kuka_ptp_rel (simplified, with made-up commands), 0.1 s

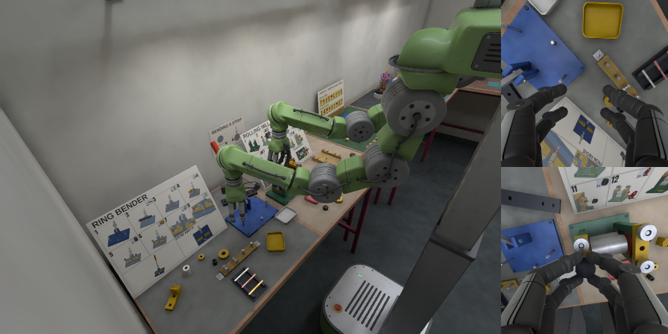R joints -37 39 11 58 52 -137 -171, 530 138 186, 0 0 -100, -17 -98 0, 4, tips 19 -10 147, 18 10 147, -18 11 147, -18 -10 147. L joints 30 7 41 61 127 139 52, 487 432 148, 0 -1 -100, -72 70 -1, 49, tips 19 33 147, 18 -32 146, -18 -32 146, -18 32 146. Torso joints 827. Base. Camera -63 849 841, 61 -55 -58, -71 -71 -7

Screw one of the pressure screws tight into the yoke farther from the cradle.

R: PTP_REL {A1 0.04, A2 -0.69, A3 1.28, A4 -0.70, A5 -0.16, A6 0.20, A7 8.85}
R: GRIP(1.6)
R: SET_index({index_x 0.0, index_y 1.7, index_z 0.2})
L: GRIP(49.4)
